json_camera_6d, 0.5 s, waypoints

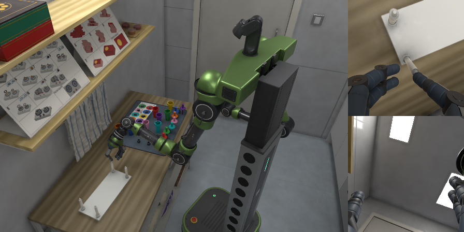R 258 -247 1716, -14 -84 -52, 76 25 -60, 126, tips 0 -75 146, 12 74 147, -12 74 147. L -345 242 1652, -17 84 52, -75 23 -62, 20, tips 0 19 145, 12 -18 147, -12 -18 147. Base. Camera 2122, 1 -78 -63
{"right": {"position": [0.258, -0.247, 1.716], "rotation": [-0.635, 0.478, -0.607, 0.760, 0.247, -0.601], "gripper": 0.126, "thumb": [0.000, -0.075, 0.146], "index": [0.012, 0.074, 0.147], "middle": [-0.012, 0.074, 0.147]}, "left": {"position": [-0.345, 0.242, 1.652], "rotation": [0.638, 0.493, -0.592, -0.752, 0.231, -0.618], "gripper": 0.020, "thumb": [0.000, 0.019, 0.145], "index": [0.012, -0.018, 0.147], "middle": [-0.012, -0.018, 0.147]}, "base": [0.000, 0.000, 0.000]}

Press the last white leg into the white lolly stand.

{"right": {"position": [0.261, -0.247, 1.716], "rotation": [-0.635, 0.478, -0.607, 0.760, 0.247, -0.601], "gripper": 0.126, "thumb": [0.000, -0.075, 0.146], "index": [0.012, 0.074, 0.147], "middle": [-0.012, 0.074, 0.147]}, "left": {"position": [-0.339, 0.263, 1.668], "rotation": [0.637, 0.493, -0.592, -0.751, 0.227, -0.620], "gripper": 0.020, "thumb": [0.000, 0.019, 0.145], "index": [0.012, -0.018, 0.147], "middle": [-0.012, -0.017, 0.146]}, "base": [0.000, 0.000, 0.000]}
